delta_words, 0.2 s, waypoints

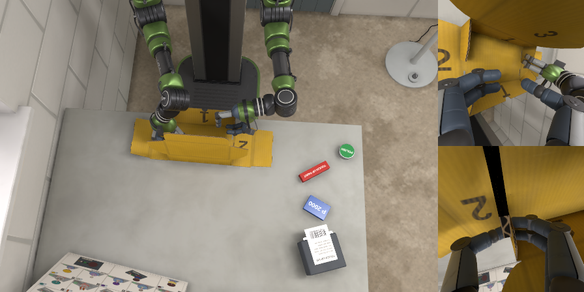R -183 1408 456, 15 90 -40, 97 -20 -10, 0, tips 0 -7 127, 12 7 129, -12 8 129. L 0 1305 482, -67 71 -23, -73 -68 6, 30, tips 0 24 130, 12 -23 130, -12 -23 131. Base. Camera 1435, -1 95 31, 100 1 0

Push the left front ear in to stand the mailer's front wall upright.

R down 8 away 1 tipaway 1t500505499i500489492m500490495 L left 1 up 12 away 11 tipaway 4 cw 2 tipleft 9 close 1t500500500i500500501m500500500 B500500500
